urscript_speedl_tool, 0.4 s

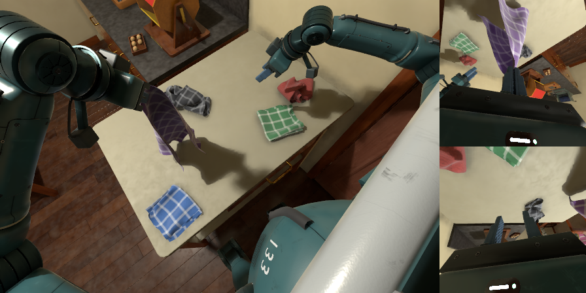R 93 493 492, -45 86 25, -49 0 -87, 42. L -189 310 269, 6 88 47, -92 -13 37, 2. Base. Camera 1505, -8 90 43, 100 9 0

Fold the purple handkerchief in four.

speedl(in_tool([-0.014, 0.084, 0.005, -0.18, -0.18, -0.25]), a=5) # right
rq_move(159) # right
speedl(in_tool([0.008, 0.028, 0.001, -0.19, 0.02, -0.53]), a=5) # left
rq_move(243) # left
set_base([0.000, 0.000, 0.000])
